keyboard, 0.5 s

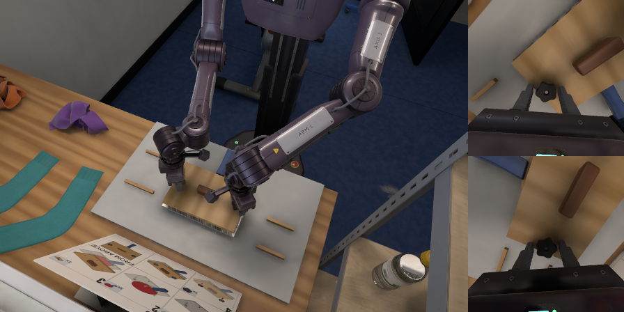R -144 835 435, 0 100 0, 13 0 -99, 47. L 40 835 355, 0 100 0, -40 -1 92, 47. Base. Camera 910, 3 84 53, 100 -3 0

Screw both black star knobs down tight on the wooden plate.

R> d1 r1 w1 q54 L> d1 r1 q59
